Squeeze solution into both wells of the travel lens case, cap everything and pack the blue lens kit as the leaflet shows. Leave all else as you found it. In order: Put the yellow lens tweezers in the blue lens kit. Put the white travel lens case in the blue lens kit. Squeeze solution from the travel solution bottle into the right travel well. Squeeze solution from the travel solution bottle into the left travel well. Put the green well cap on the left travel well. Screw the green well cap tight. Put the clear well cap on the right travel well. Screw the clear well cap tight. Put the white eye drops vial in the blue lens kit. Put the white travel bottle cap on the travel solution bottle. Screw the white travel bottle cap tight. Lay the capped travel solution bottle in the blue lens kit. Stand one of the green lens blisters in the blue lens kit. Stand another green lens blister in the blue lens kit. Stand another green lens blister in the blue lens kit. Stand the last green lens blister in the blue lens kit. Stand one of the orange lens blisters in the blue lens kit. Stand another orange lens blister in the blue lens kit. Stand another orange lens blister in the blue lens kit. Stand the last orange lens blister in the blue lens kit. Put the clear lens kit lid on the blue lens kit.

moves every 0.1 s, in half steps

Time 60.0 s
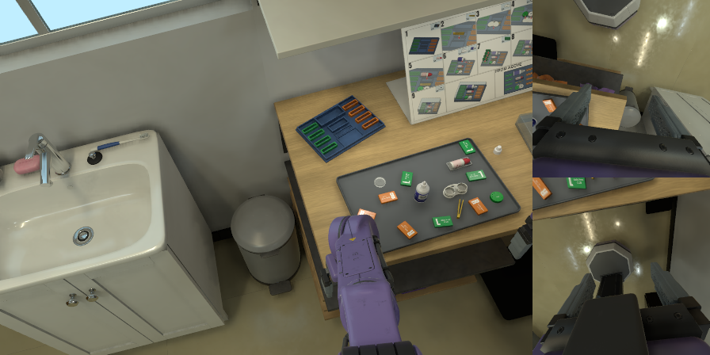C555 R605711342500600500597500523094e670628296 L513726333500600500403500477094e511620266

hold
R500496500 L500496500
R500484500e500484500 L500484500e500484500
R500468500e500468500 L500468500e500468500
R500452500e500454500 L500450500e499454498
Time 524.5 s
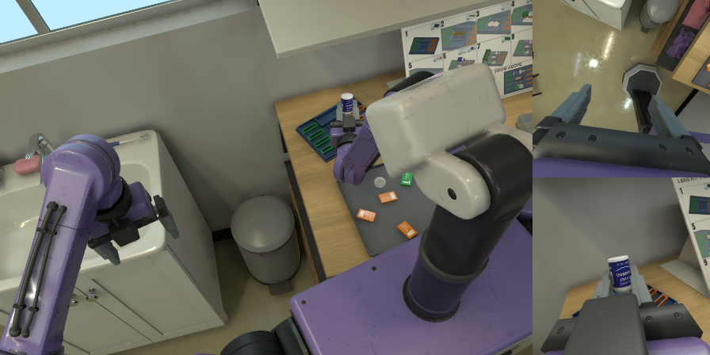C555 R525724461507503600600500493030e545645384 L426658331500600500592500539094e405643260

hold
hold
hold
hold
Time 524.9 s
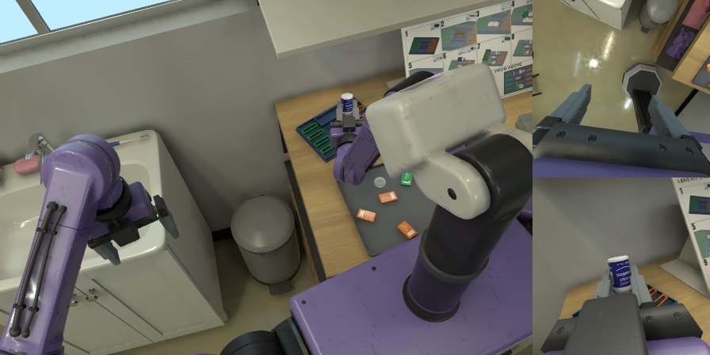C555 R525724461507503600600500493030e545645384 L426658331500600500592500539094e405643260

hold
hold
hold
hold
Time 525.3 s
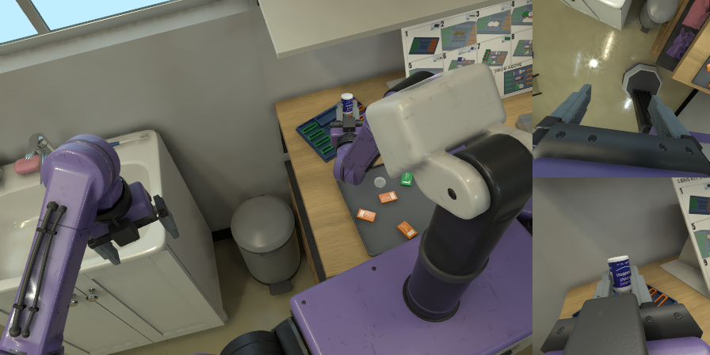C555 R525724461507503600600500493030e545645384 L426658331500600500592500539094e405643260

hold
hold
hold
hold
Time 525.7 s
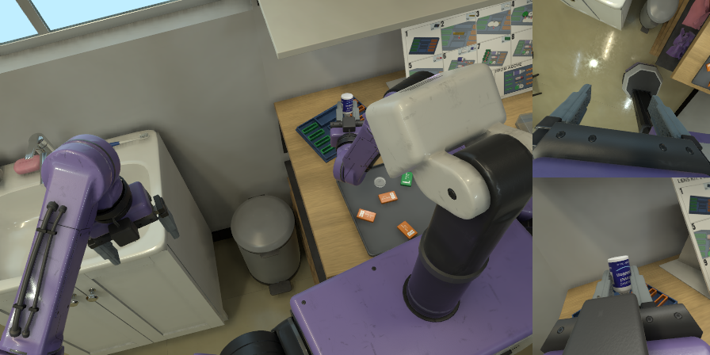C555 R525724461507503600600500493030e545645384 L426658331500600500592500539094e405643260

hold
hold
hold
hold
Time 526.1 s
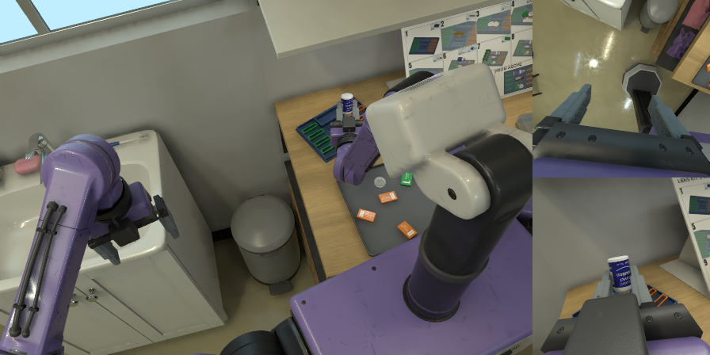C555 R525724461507503600600500493030e545645384 L426658331500600500592500539094e405643260

hold
hold
hold
hold
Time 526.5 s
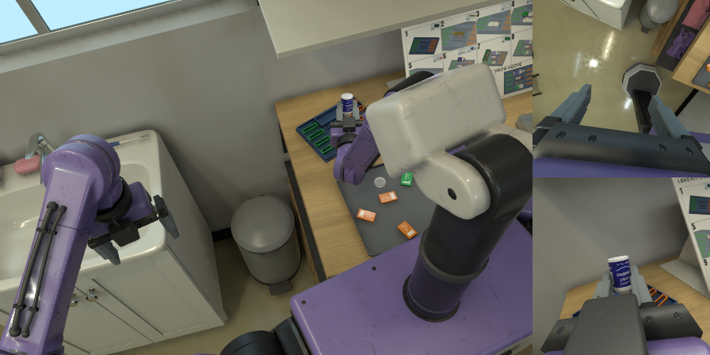C555 R525724461507503600600500493030e545645384 L426658331500600500592500539094e405643260

hold
hold
hold
hold
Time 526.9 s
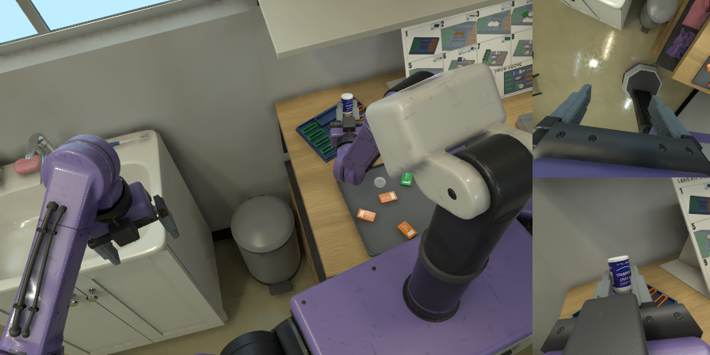C555 R525724461507503600600500493030e545645384 L426658331500600500592500539094e405643260

hold
hold
hold
hold
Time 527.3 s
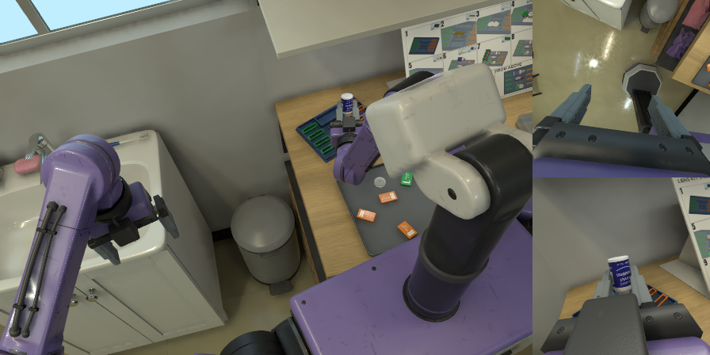C555 R525724461507503600600500493030e545645384 L426658331500600500592500539094e405643260

hold
hold
hold
hold
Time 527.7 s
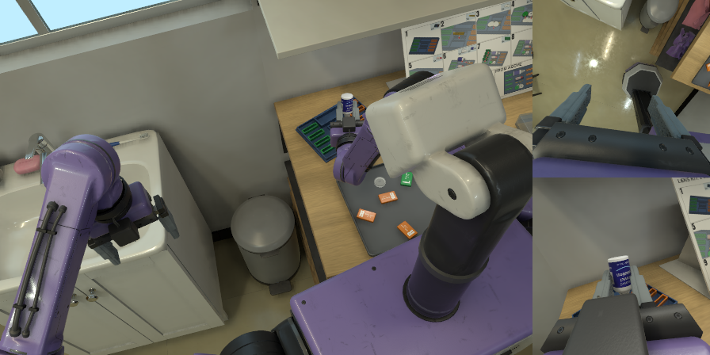C555 R525724461507503600600500493030e545645384 L426658331500600500592500539094e405643260

hold
hold
hold
hold
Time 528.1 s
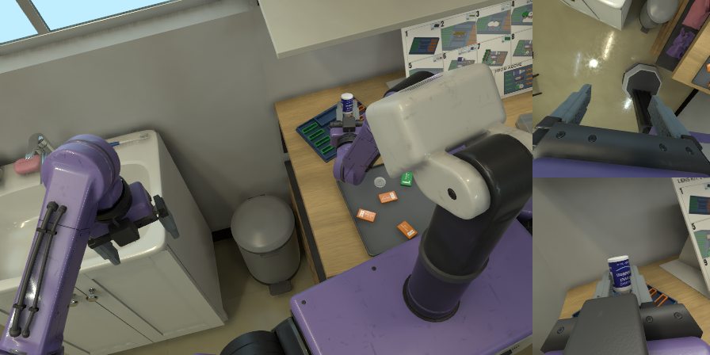C555 R525724461507503600600500493030e545645384 L426658331500600500592500539094e405643260

hold
hold
hold
hold
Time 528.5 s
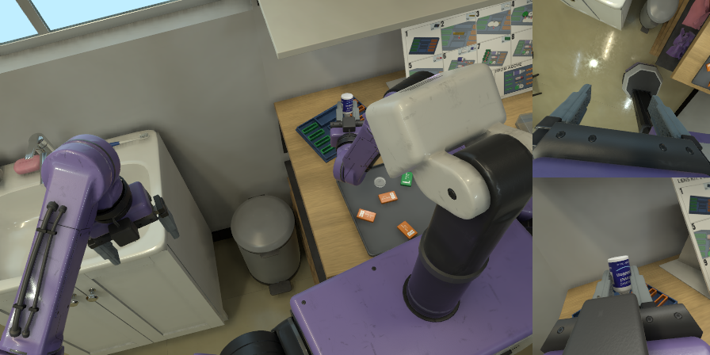C555 R525724461507503600600500493030e545645384 L426658331500600500592500539094e405643260

hold
hold
hold
hold
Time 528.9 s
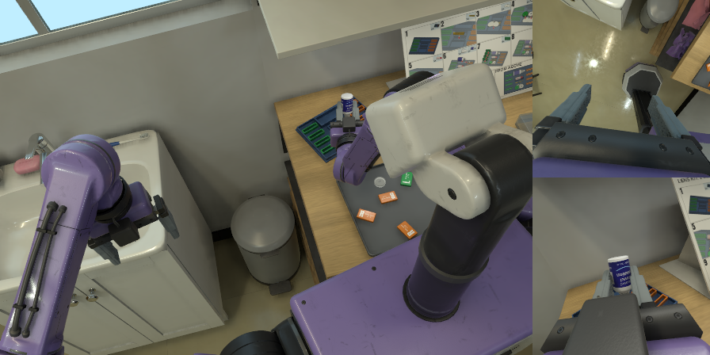C555 R525724461507503600600500493030e545645384 L426658331500600500592500539094e405643260

hold
hold
hold
hold
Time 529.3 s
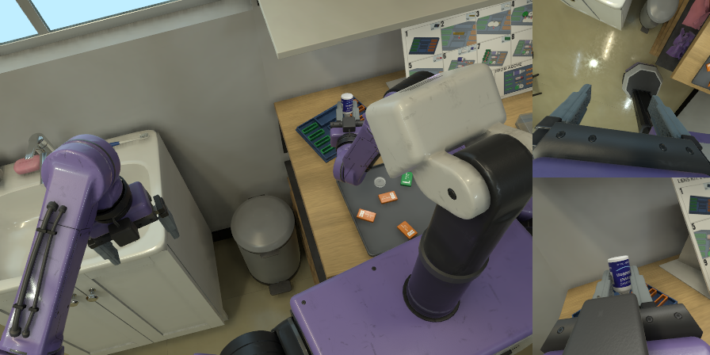C555 R525724461507503600600500493030e545645384 L426658331500600500592500539094e405643260

hold
hold
hold
hold
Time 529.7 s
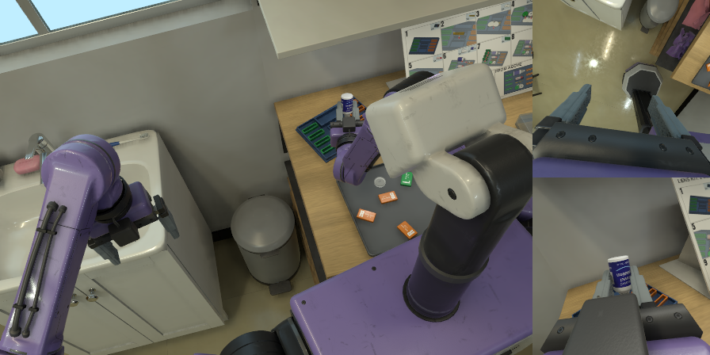C555 R525724461507503600600500493030e545645384 L426658331500600500592500539094e405643260

hold
hold
hold
hold
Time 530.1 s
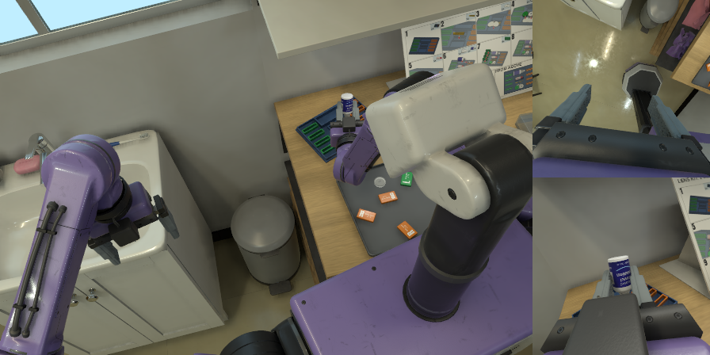C555 R525724461507503600600500493030e545645384 L426658331500600500592500539094e405643260

hold
hold
hold
hold
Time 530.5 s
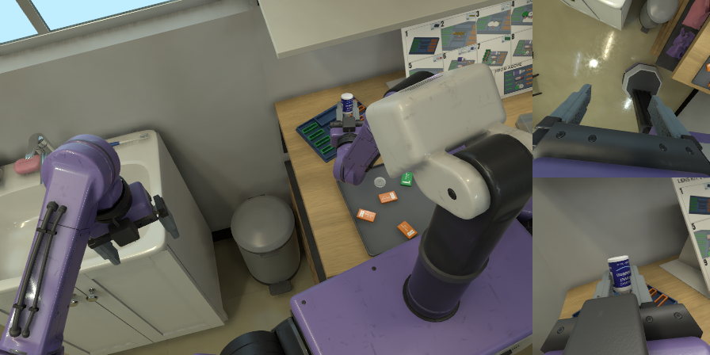C555 R525724461507503600600500493030e545645384 L426658331500600500592500539094e405643260

hold
hold
hold
hold
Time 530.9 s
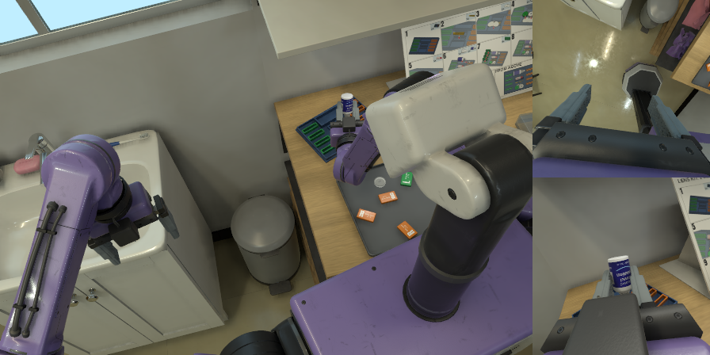C555 R525724461507503600600500493030e545645384 L426658331500600500592500539094e405643260

hold
hold
hold
hold
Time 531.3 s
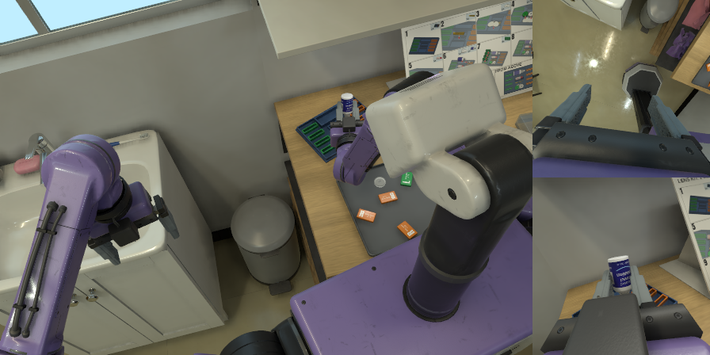C555 R525724461507503600600500493030e545645384 L426658331500600500592500539094e405643260

hold
hold
hold
hold
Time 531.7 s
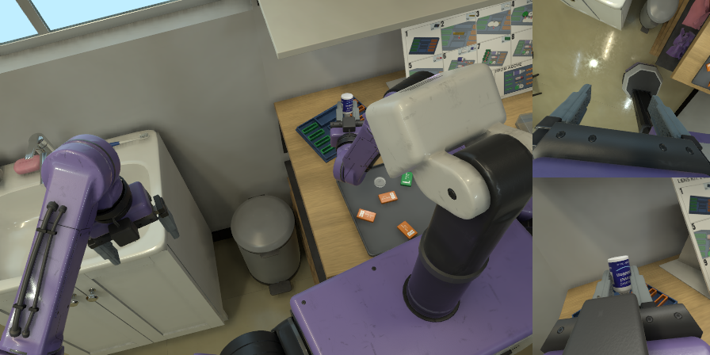C555 R525724461507503600600500493030e545645384 L426658331500600500592500539094e405643260

hold
hold
hold
hold
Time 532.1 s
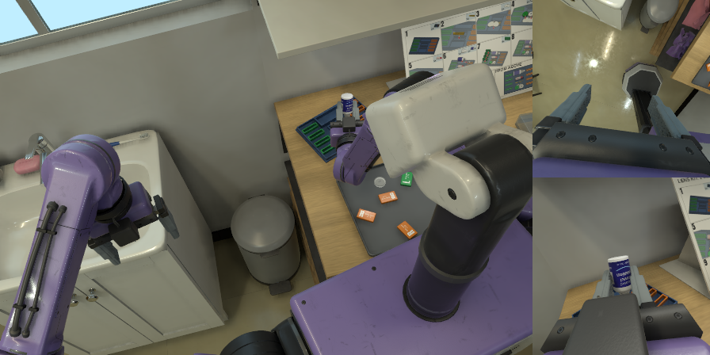C555 R525724461507503600600500493030e545645384 L426658331500600500592500539094e405643260

hold
hold
hold
hold
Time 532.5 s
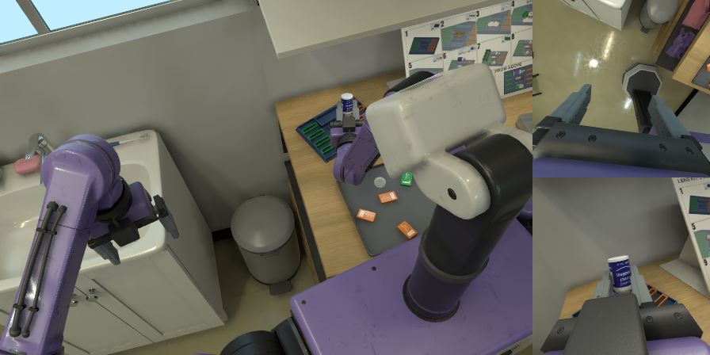C555 R525724461507503600600500493030e545645384 L426658331500600500592500539094e405643260

hold
hold
hold
hold
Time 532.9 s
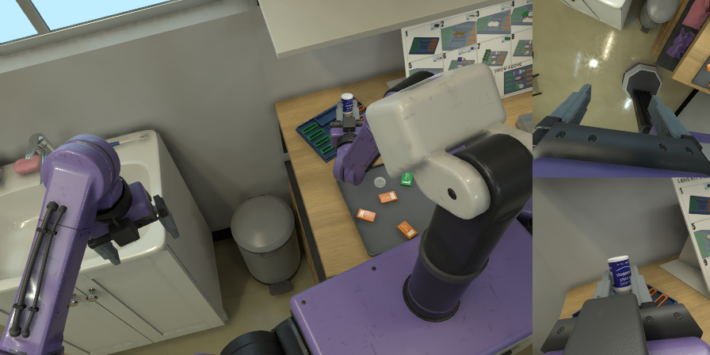C555 R525724461507503600600500493030e545645384 L426658331500600500592500539094e405643260

hold
hold
hold
hold
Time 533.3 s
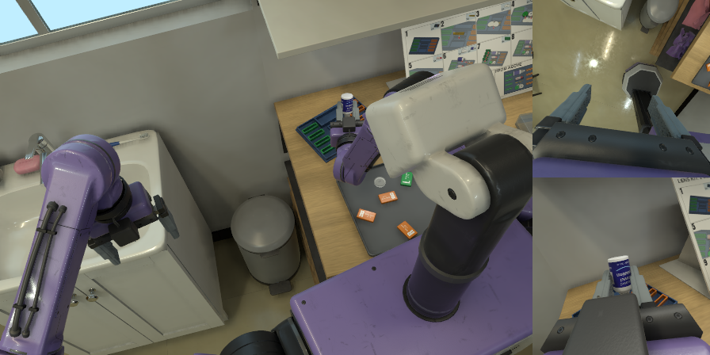C555 R525724461507503600600500493030e545645384 L426658331500600500592500539094e405643260

hold
hold
hold
hold
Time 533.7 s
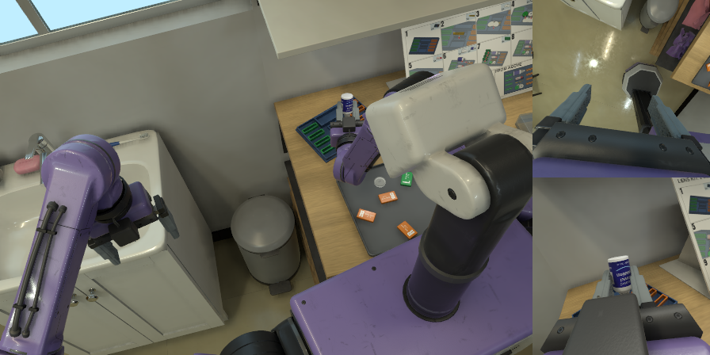C555 R525724461507503600600500493030e545645384 L426658331500600500592500539094e405643260

hold
hold
hold
hold
